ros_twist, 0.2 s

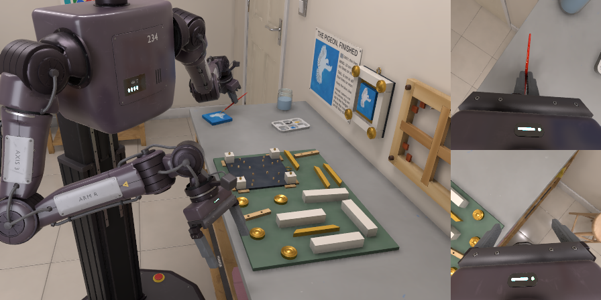R 441 -95 145, 50 0 -87, 0 -100 0, 110. L -127 813 64, 11 43 -90, 97 -25 0, 4. Base. Camera 792 -640 725, -49 73 -47, 83 56 1

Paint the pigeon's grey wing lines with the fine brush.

right_twist: {linear: {x: 0.000, y: 0.000, z: 0.000}, angular: {x: 0.00, y: 0.00, z: 0.00}}
right_gripper: {position: 0.110}
left_twist: {linear: {x: 0.004, y: 0.011, z: -0.013}, angular: {x: 0.01, y: 0.01, z: 0.01}}
left_gripper: {position: 0.006}
cmd_vel: {linear: {x: 0.000, y: 0.000}, angular: {z: 0.00}}
